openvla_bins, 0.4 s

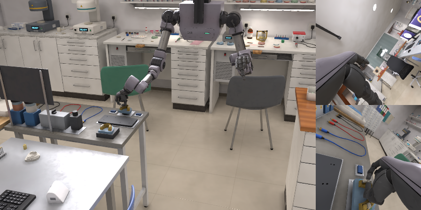R -246 6 2237, 1 91 41, -68 -29 67, 0, tips 15 35 108, 22 56 109, 5 43 68, -12 41 60, -27 38 55. L 463 -180 1813, -5 86 -52, 45 48 75, 96, tips 15 12 123, 26 -105 124, 5 -106 125, -16 -106 122, -40 -102 103. Base. Camera 958, -3 -91 -40

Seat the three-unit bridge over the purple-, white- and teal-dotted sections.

128 132 129 128 128 129 0 128 128 128 128 128 128 128 128 128 128 128 128 128 128 128 128 128 128 128 128 128 255 128 128 128 128 128 128 128 128 128 128 128 128 128 128 128 128 128 128
